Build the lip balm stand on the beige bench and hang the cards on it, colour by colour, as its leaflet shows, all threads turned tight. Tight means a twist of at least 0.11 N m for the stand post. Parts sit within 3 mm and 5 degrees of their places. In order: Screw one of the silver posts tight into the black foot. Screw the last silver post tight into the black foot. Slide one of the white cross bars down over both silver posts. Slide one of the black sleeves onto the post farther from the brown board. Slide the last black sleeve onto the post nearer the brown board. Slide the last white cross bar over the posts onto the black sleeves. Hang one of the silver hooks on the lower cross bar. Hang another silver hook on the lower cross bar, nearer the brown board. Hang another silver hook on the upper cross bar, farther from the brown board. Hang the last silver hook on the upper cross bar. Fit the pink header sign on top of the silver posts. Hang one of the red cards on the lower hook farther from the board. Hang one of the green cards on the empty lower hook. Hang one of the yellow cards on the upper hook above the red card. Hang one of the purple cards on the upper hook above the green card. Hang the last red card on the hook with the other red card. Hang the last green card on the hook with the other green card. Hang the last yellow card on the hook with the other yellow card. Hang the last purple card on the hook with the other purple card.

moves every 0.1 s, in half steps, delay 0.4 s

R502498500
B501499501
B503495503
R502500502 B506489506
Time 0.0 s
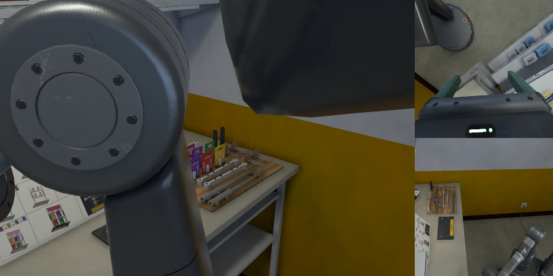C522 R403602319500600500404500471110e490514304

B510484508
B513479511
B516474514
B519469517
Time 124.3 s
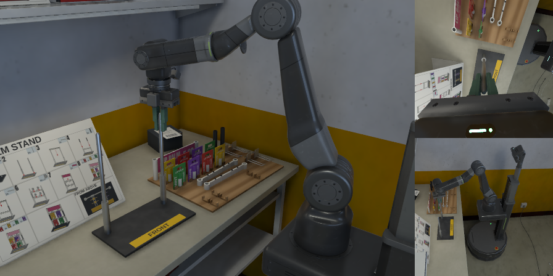C522 R470609527500600500591500458011e545520482

R500498500500606500500
R500498500500606500500
R500498500500608500500
R502498500500608500500
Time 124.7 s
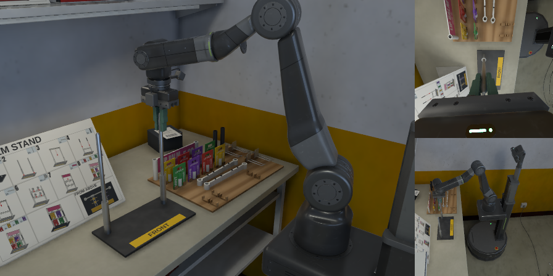C522 R470609527500600500576500435011e545519482

R502498500500608500500
R502498500500608500500
R502498500500608500500
R502498498500608500500
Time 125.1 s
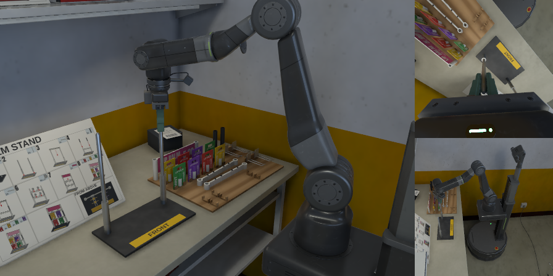C522 R470609527500600500505500400011e545520482

R504498498500608500500
R502498498500608500500
R502498498500608500500
R502498498500600500500
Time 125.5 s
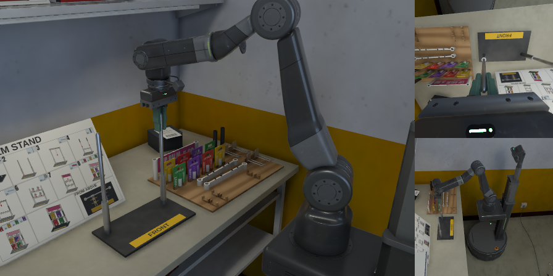C522 R469609527500600500431500428011e544520482

R502498498500562500500
R500498498500522500500
hold
hold
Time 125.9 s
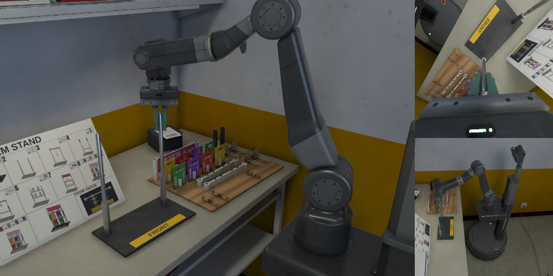C522 R470609527500600500400500502011e545520482

R502498500500500500512
hold
hold
hold
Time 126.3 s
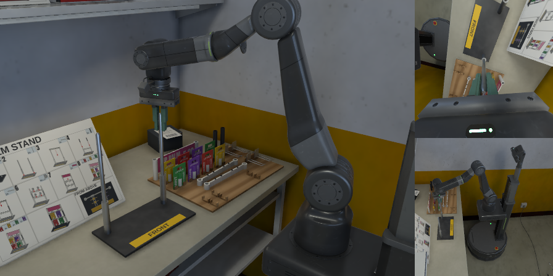C522 R470609527500600500404500529011e545520482

hold
R502500498
hold
hold
R502498500
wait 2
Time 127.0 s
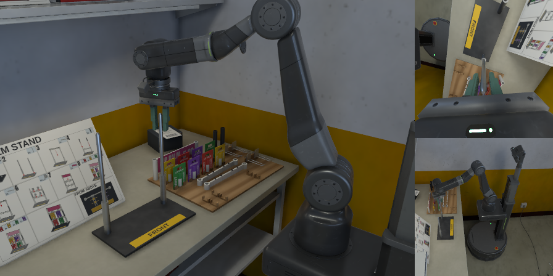C522 R470609527500600500404500529024e545520482

R502486498
R502470498
R504448498
R506434502500500500494
R518444515
R533464529500502500500
R552492548500504500500
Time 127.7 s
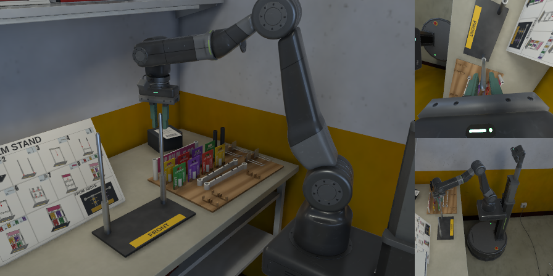C522 R470606527500600500404500529024e545519482

R568516560500506500500
R570536562500506500500
R568548558502508500500
R566558554502510500500
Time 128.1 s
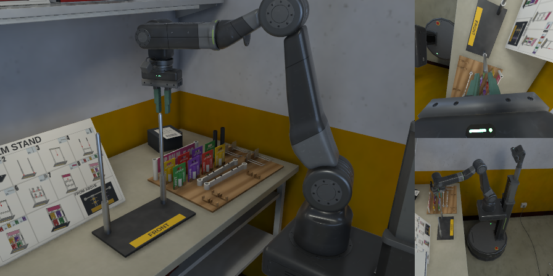C522 R473595530500600500405500530017e550518481

R562562550502512500500
R560568548500512500500
R559572544500512500500
R557574542502514498500
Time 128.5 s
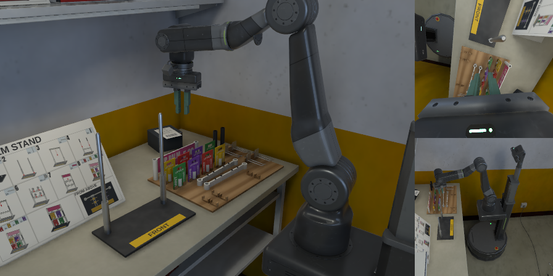C522 R488602544500600500406500534018e554517485

R557574542502514498500
R557574542500516500500
R557574544500516500500
R557574544502516500500
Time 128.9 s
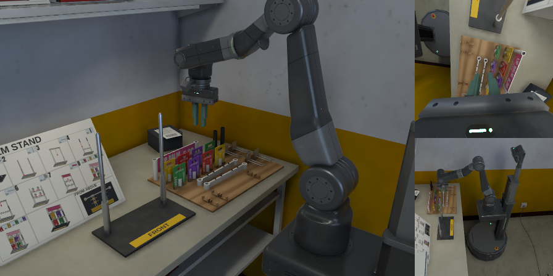C522 R501617555500600499410500543018e554518491

R557572544502516500500
R555568542500516500500
R553564540500516500500
R543552531502512500500
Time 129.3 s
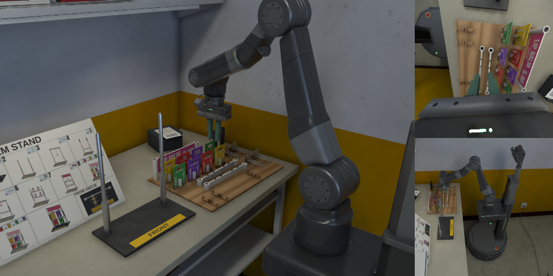C522 R513634565500600499415500553018e552521500

R531536521502508500500
R518518511502506500500
R508508504
hold
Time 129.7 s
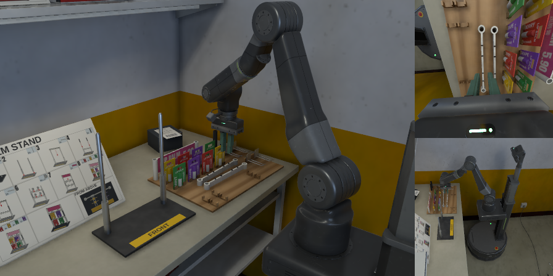C522 R525650574500600499422500563018e550527513

hold
hold
R502498498
hold
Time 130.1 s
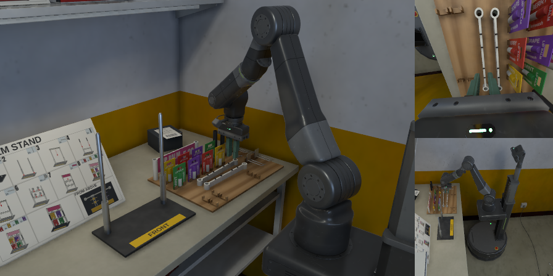C522 R529655578500600500425500567018e550529517

R500498498
hold
R500498496
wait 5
R500508498
R500522498
R500538498
R500548500
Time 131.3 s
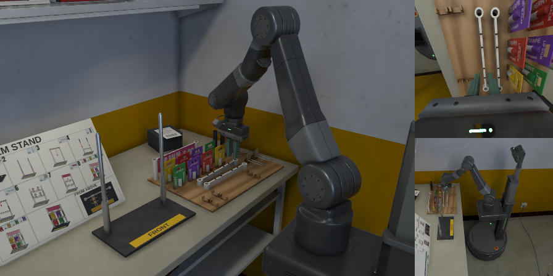C522 R529656578500600500425500567018e550529517

R502550498
R502548498
R502538498
R500526498
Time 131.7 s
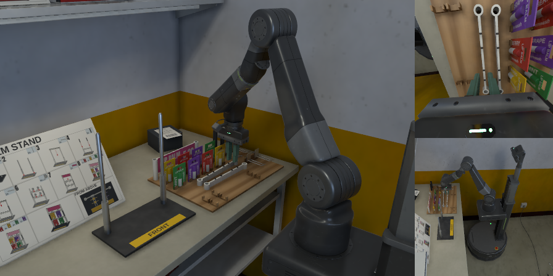C522 R529660578500600500425500567018e548532520

R500512498
hold
hold
R502498498500502500482
